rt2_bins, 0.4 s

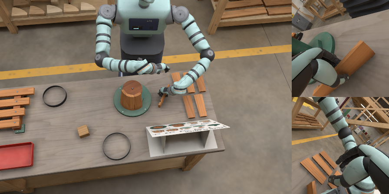R 440 104 1061, -14 22 -97, -28 93 25, 29, tips 13 18 105, 18 60 106, 4 60 105. L 494 139 852, 4 9 -99, 40 91 10, 12, tips 13 -30 103, 18 -53 105, 3 -54 105. Base. Camera 1271 -78 2381, -45 5 -89, 3 100 4

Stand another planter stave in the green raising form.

0 149 125 128 116 159 84 165 128 128 128 128 128 128 128 128 128 128 127 142 125 123 126 255 128 128 128 128 128 128 128 128 128 128 128 128
